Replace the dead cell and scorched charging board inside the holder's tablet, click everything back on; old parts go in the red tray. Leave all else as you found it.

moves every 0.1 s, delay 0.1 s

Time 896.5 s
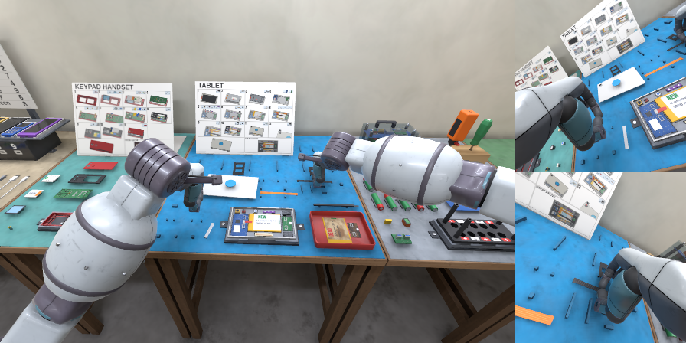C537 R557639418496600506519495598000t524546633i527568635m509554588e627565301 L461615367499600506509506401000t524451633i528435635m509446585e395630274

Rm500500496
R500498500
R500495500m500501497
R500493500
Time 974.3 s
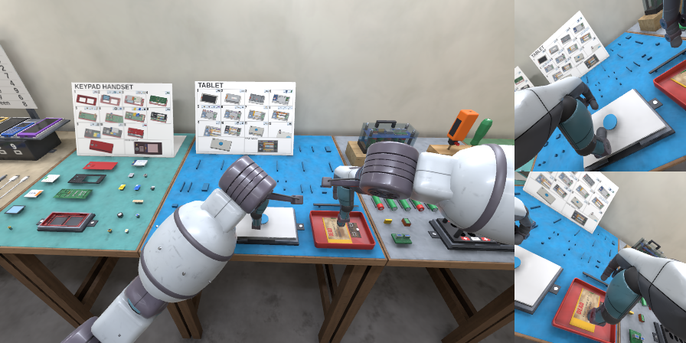C537 R558615364501600505513495599049t521511653i522605654m509554593e653553274 L500623367497600508497507400030t524477636i524406637m508446593e423636283

L453486501t498509515i498491515e467494493
L451487500499501498500t501508510e466495490
L451486500i500495505e466494489
L453486500499500499500e468492490
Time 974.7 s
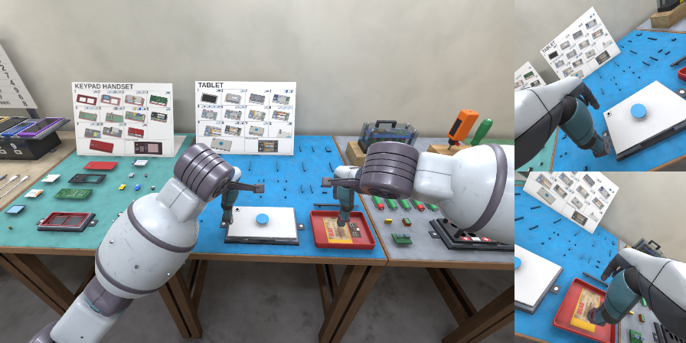C537 R558615363501600505513495599049t521511653i522605654m509554593e653553274 L479616367499600507496506400048t522489653i521395655m508446593e406632280

L456487501t501500500
L464491501499500499500t501500500
L474493500t499500500
L486496500
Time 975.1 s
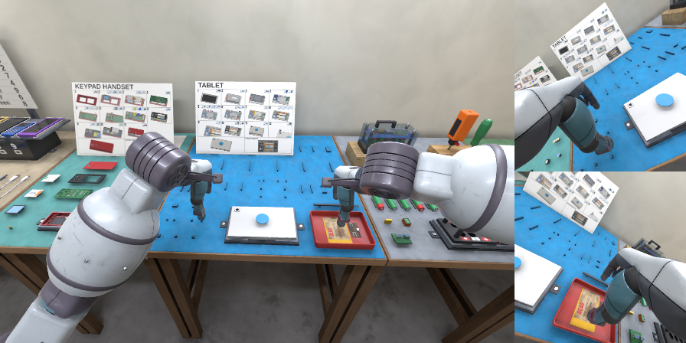C537 R558615364501600505513495599049t521511653i522605654m509554593e654553274 L464612367501600506496506400048t523489653i521394655m508446593e396630276

hold
hold
hold
hold
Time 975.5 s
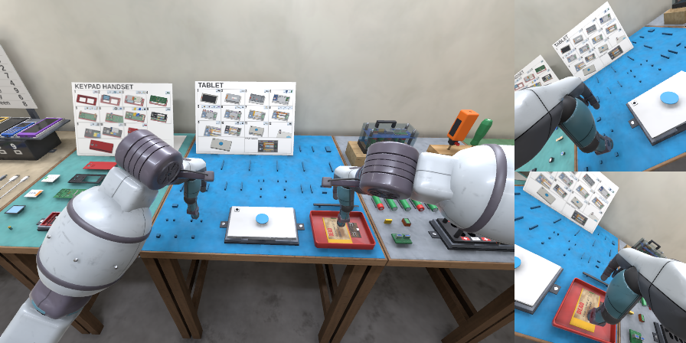C537 R558615364501600505513495599049t521511653i522605654m509554593e653553274 L462611367501600505496506400049t522489653i521394655m508446593e395630276

hold
hold
hold
hold
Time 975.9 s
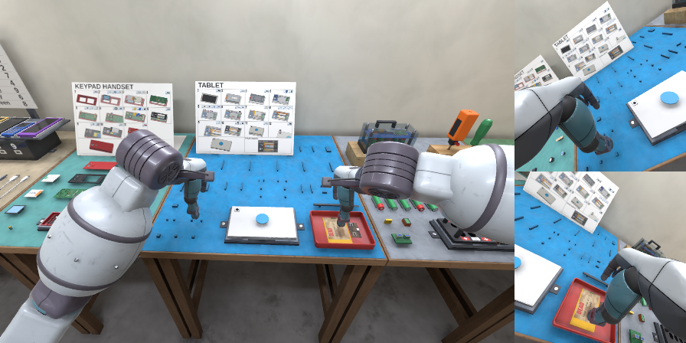C537 R558615364501600505513495599049t521511653i522605654m509554593e653553274 L462611367500600505496505400049t522489653i521394655m508446593e395629276

hold
hold
hold
hold
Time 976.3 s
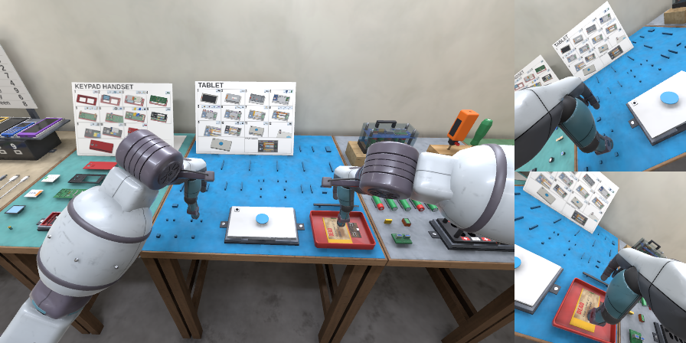C537 R558615364501600505513495599049t521511653i522605654m509554593e653553274 L462611367500600505496505400049t522489653i521394655m508446593e395629276

done
